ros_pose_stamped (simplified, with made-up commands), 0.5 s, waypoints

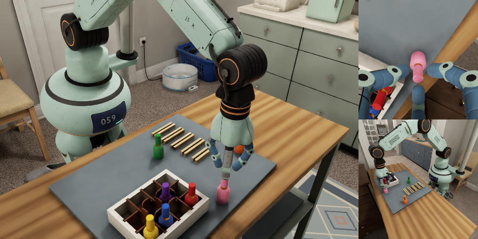R 599 -34 109, 0 -1 -100, 100 2 0, 28, tips 0 -22 146, 19 11 146, -19 11 146. Base. Camera 880 -487 586, -58 60 -55, 71 70 1
pose: {position: {x: 0.5994, y: -0.0341, z: 0.1094}, orientation: {x: 0.700, y: 0.714, z: -0.003, w: 0.004}}
gripper: {position: 0.0283}
thumb: {thumb_x: 0.0000, thumb_y: -0.0222, thumb_z: 0.1461}
index: {index_x: 0.0193, index_y: 0.0111, index_z: 0.1461}
middle: {middle_x: -0.0189, middle_y: 0.0112, middle_z: 0.1464}
base: {forward: 0.0000, left: 0.0000, turn_left: 0.000}

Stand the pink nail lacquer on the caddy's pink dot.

pose: {position: {x: 0.6045, y: -0.0430, z: 0.1103}, orientation: {x: 0.700, y: 0.714, z: -0.002, w: 0.004}}
gripper: {position: 0.0280}
thumb: {thumb_x: 0.0000, thumb_y: -0.0223, thumb_z: 0.1461}
index: {index_x: 0.0194, index_y: 0.0111, index_z: 0.1461}
middle: {middle_x: -0.0186, middle_y: 0.0114, middle_z: 0.1464}
base: {forward: -0.0007, left: -0.0003, turn_left: -0.001}
